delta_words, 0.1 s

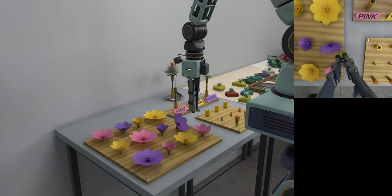R 167 380 1021, 1 100 0, 53 -1 85, 13. Base. Camera 475, -1 32 95, 100 4 0

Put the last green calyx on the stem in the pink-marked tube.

R left 5 up 17 away 16 ccw 9 close 6 B500500500
